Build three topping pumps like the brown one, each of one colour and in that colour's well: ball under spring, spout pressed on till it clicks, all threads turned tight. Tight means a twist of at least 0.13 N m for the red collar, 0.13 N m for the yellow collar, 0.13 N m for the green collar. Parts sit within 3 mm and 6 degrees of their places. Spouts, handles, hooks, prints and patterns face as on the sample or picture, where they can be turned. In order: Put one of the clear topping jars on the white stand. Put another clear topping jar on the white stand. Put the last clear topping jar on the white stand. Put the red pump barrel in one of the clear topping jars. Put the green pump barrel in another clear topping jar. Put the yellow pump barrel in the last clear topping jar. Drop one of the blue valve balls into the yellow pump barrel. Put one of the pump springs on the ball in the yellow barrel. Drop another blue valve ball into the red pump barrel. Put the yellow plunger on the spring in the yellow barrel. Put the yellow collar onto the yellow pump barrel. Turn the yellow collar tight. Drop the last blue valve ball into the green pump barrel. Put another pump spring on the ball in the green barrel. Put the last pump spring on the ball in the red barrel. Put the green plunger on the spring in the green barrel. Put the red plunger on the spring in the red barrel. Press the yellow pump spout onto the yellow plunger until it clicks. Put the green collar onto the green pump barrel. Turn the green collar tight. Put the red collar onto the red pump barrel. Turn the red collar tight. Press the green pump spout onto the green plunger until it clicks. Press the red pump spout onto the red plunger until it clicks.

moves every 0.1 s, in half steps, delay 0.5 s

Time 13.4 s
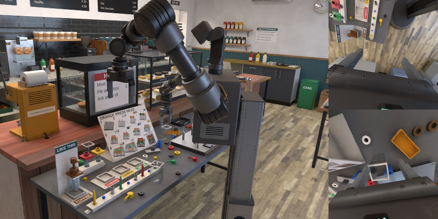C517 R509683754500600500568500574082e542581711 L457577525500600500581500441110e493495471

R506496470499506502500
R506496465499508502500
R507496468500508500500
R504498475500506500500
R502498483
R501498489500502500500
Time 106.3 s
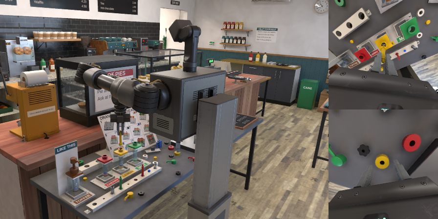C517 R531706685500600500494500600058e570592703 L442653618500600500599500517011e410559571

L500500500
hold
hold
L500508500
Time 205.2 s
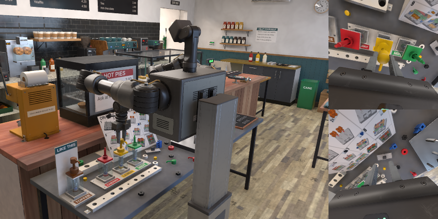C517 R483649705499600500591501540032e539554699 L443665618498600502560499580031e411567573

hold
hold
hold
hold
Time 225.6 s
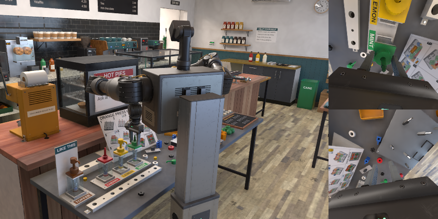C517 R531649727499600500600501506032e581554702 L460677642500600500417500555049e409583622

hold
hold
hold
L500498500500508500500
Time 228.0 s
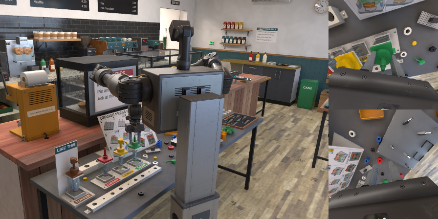C517 R531649727499600500600501506032e581554702 L460677642500600500596500529040e414569627

L501500498500624500500e502502501
Re500500500 L500500500501624503500e500504500
L500500500500622500500
L498500499500624500500
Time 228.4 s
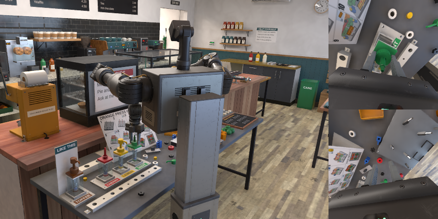C517 R531649727499600500600501506032e581554702 L460677642500600500586500450040e415568627

L498500499500624500500e498500499
L501500498499624502500
L501500498499624502500
L498500499500616500509
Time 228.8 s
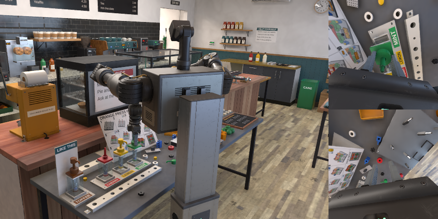C517 R531649727499600500600501506032e581554702 L460677642500600500522501402040e415569627

L498500499500580500500
L498500499500536500500
hold
L502500501500500500500
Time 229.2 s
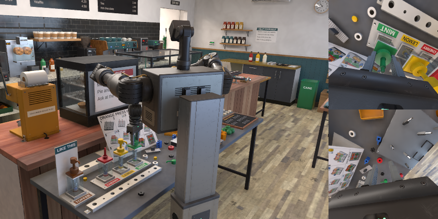C517 R531649727499600500600501506032e581554702 L460677642500600500444500417040e415569627

hold
hold
hold
hold
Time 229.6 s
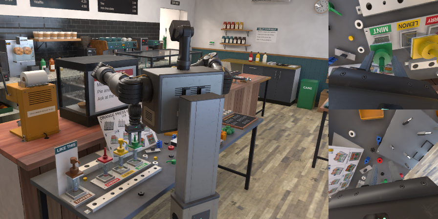C517 R531649727499600500600501506032e581554702 L460677642500600500413500451049e416566628

hold
L500500500500454500500
L500500500500408500500
L498500499500380500500
L498500499500376500500
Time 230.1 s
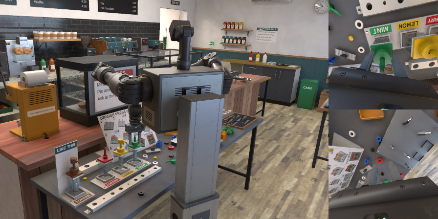C517 R531649727499600500600501506032e581554702 L460677642500600500413500451049e417566628

L499500497500374500500
L501498498500374500500e492520494
L500500500500374500500
L499500502500374500500
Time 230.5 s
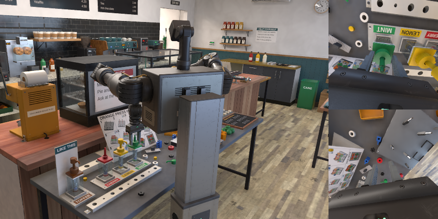C517 R531649727499600500600501506032e581554702 L460677642500600500437500422049e416568627

L500502500500374500500e490522493
L500498500500374500500
L501500498500374500500
L500498500500374500500e492514494
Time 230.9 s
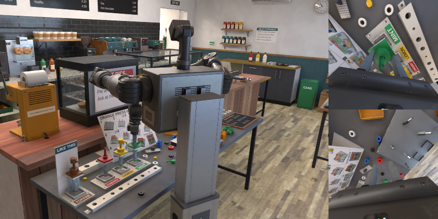C517 R531649727499600500600501506032e581554702 L460677642500600500515500401049e413573626

L500500500500376500500
L500500500500376500500
L501500498500374500500
L500500500500372500500
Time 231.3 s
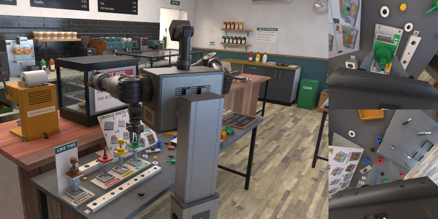C517 R531649727499600500600501506032e581554702 L460677642500600499584500445049e411577624

L500500500500374500500e502498501
L500500500500376500500
L500498500499376502500e502500501
L501502498500374500500e499510497
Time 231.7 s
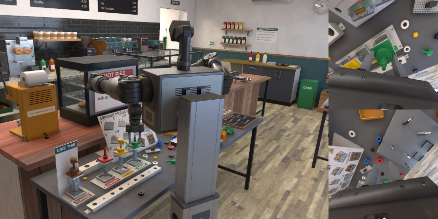C517 R531649727499600500600501506032e581554702 L460677642500600499597500524049e410580623

L500500500500374500500e501490503
L498500499500376500500
L498498499500376500500e498502499
L501500498500374500500e500498500
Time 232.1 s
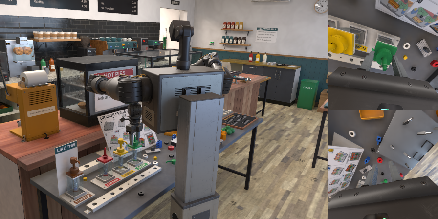C517 R531649727499600500600501506032e581554702 L460677642500600500547500588049e409581622

L501500498500374500500e503490504
L500500500500374500500
L501502498500376500500
L500500500501382498500
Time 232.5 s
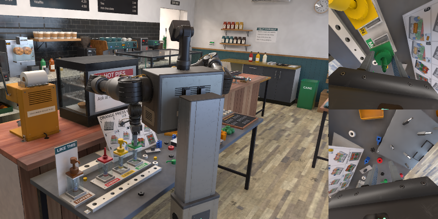C517 R531649727499600500600501506032e581554702 L460677642500600500466500594049e409582622

L500500500500420500500
L500500500500464500500
hold
L500498500500500500487
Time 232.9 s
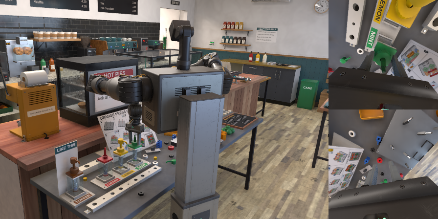C517 R531649727499600500600501506032e581554702 L460677642500600500404500529049e409583622

hold
hold
hold
L500500500500508500500
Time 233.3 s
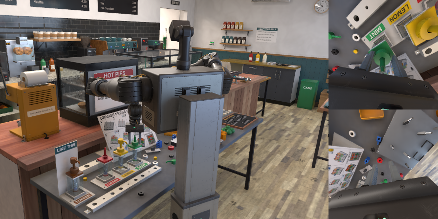C517 R531649727499600500600501506032e581554702 L460677642500600500400500493049e409585621

L500500500500546500500e503488504
L500500500500590500500
L500500500500618500500
L500500500500624500500e505480507
L500500500500626500500
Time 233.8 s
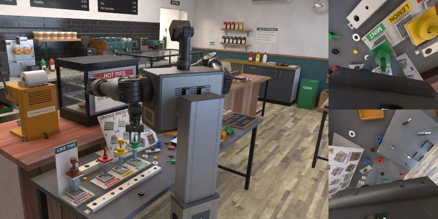C517 R531649727499600500600501506032e581554702 L460677642500600500400500493041e409585621

L500500500500626500500
L501500498500626500500e507476508
L501500498500626500500
L501500498500626500500
